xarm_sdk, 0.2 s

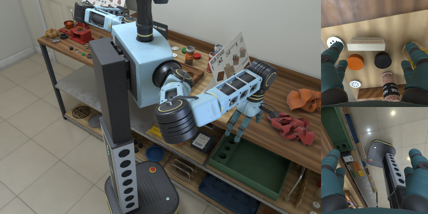R 241 -420 314, 0 0 -100, -95 -31 0, 112, tips 19 -66 131, 19 66 131, -19 66 131, -19 -66 131. L 156 614 115, 1 0 -100, 94 35 1, 104, tips 19 60 131, 19 -60 131, -19 -60 131, -19 60 131. Base. Camera -299 -856 966, 33 66 -67, 90 -43 2
right.set_servo_cartesian([240.6, -419.6, 314.4, -179.9, 0.0, -71.7])
right.set_gripper_position(850)
right.move_thumb(18.6, -65.9, 131.1)
right.move_index(18.6, 65.9, 131.1)
right.move_middle(-18.6, 65.8, 131.2)
right.move_ring(-18.6, -65.8, 131.2)
left.set_servo_cartesian([156.1, 613.9, 114.9, 179.6, -0.1, 110.6])
left.set_gripper_position(791)
left.move_thumb(18.6, 60.0, 131.2)
left.move_index(18.6, -60.2, 131.3)
left.move_middle(-18.6, -60.2, 131.3)
left.move_ring(-18.6, 60.2, 131.3)
base.move(0.0, 0.0, 0.0)

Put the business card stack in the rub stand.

right.set_servo_cartesian([240.4, -420.5, 314.4, -179.9, 0.1, -71.7])
right.move_thumb(18.6, -65.8, 131.2)
right.move_index(18.6, 65.7, 131.2)
right.move_middle(-18.6, 65.7, 131.2)
right.move_ring(-18.6, -65.7, 131.2)
left.set_servo_cartesian([148.6, 586.9, 99.9, 180.0, 0.1, 110.6])
left.set_gripper_position(793)
left.move_thumb(18.6, 60.1, 131.2)
left.move_index(18.6, -60.4, 131.2)
left.move_middle(-18.6, -60.4, 131.2)
left.move_ring(-18.6, 60.5, 131.2)
base.move(-0.1, 0.0, 0.0)
